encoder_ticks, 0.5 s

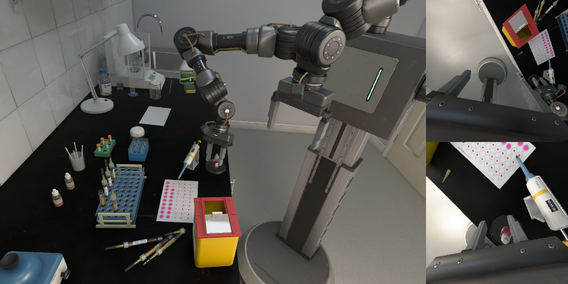R joints 80 59 -124 133 -39 -42 -46, 361 -304 65, 29 15 -95, 19 -98 -10, 46. L joints 142 -5 -130 104 -34 41 -159, 458 13 389, 0 0 -100, 0 -100 0, 110. Torso joints 862. Camera 998 234 705, -63 -55 -55, -70 71 9
2954,2723,637,3561,1601,1567,1526,46,3667,1993,564,3233,1660,2514,235,110,862

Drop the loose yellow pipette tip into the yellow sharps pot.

3059,2602,669,3448,1458,1835,1875,46,3666,1994,564,3233,1660,2514,234,110,862
